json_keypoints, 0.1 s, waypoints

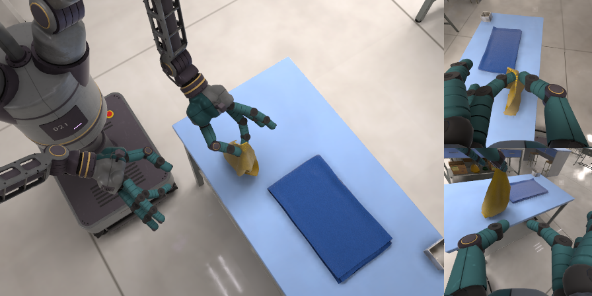R 572 205 1022, 51 74 -44, 85 -51 14, 45, tips 0 -38 232, 37 164 206, 0 36 235, -37 164 207. L 634 466 1068, 76 15 -64, 17 -98 -2, 0, tips 0 15 233, 37 -125 232, 0 -12 236, -37 -124 232. Camera 1093 177 2396, -34 17 -93, 54 84 -5
{"right": {"points": [510.3, 117.1, 1074.9, 544.2, 221.9, 1017.4, 599.3, 189.1, 1026.5], "thumb": [0.0, -37.6, 231.7], "index": [36.8, 163.8, 206.2], "middle": [0.0, 35.5, 234.6], "ring": [-36.8, 164.0, 206.7]}, "left": {"points": [543.6, 448.7, 1144.6, 636.2, 456.4, 1068.0, 632.7, 476.1, 1068.4], "thumb": [0.0, 15.4, 232.5], "index": [36.8, -124.5, 232.1], "middle": [0.0, -12.5, 235.5], "ring": [-36.8, -124.5, 231.9]}}

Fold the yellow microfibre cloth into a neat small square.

{"right": {"points": [499.8, 104.8, 1056.5, 541.2, 213.0, 1011.1, 593.8, 175.0, 1015.2], "thumb": [0.0, -38.4, 231.6], "middle": [0.0, 35.6, 234.5]}, "left": {"points": [563.0, 455.6, 1190.1, 649.9, 461.9, 1107.0, 646.5, 481.6, 1107.3], "thumb": [0.0, -2.6, 224.5], "middle": [0.0, 15.3, 222.6]}}
